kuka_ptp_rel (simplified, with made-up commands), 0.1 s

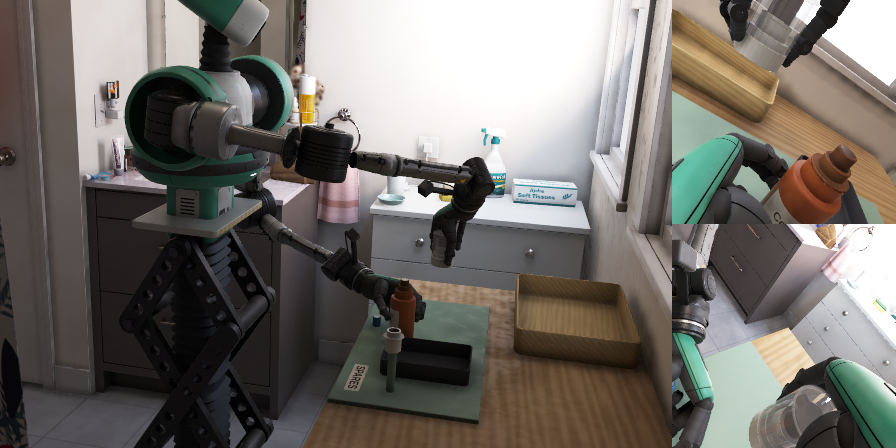R joints 83 4 -96 44 127 -75 -85, 505 59 1021, -1 -1 -100, -46 89 -1, 40, tips 14 20 124, 21 76 125, 4 74 125, -12 68 122, -28 71 109. L joints -8 12 -33 98 -30 -12 115, 441 -39 913, 40 -86 -33, -91 -42 0, 45, tips 15 -15 124, 23 -74 125, 7 -75 125, -10 -43 56, -22 -42 51. Torso joints 389. Base. Camera 657 -1541 1529, -23 94 -27, 97 25 4

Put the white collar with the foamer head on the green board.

R: PTP_REL {A1 -0.63, A2 1.82, A3 -2.21, A4 4.20, A5 -1.93, A6 8.15, A7 9.15}
R: GRIP(25.2)
L: PTP_REL {A1 0.05, A2 0.13, A3 -0.10, A4 0.22, A5 0.09, A6 -0.21, A7 0.01}
L: GRIP(29.3)
SET_torso({t1 -1.0})
